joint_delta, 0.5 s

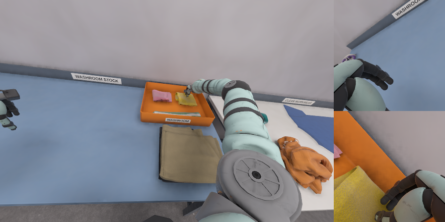R joints 87 86 -119 51 109 -16 37, 571 -727 851, 17 -14 -98, 76 -61 22, 11, tips 13 28 104, 18 52 105, 4 51 105. L joints 89 42 -48 90 88 -111 92, 630 89 993, 0 0 -100, -100 2 0, 53, tips 13 -7 104, 18 -72 106, 3 -72 105. Torso joints 171. Base. Head -43 31. Camera 176 -63 1295, 49 -58 -65, -66 -73 15

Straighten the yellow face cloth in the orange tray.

R467482517477516513483501t500500500i500500500m500500500 L500499500499500500499501t500500500i500499500m500499500 B500500500
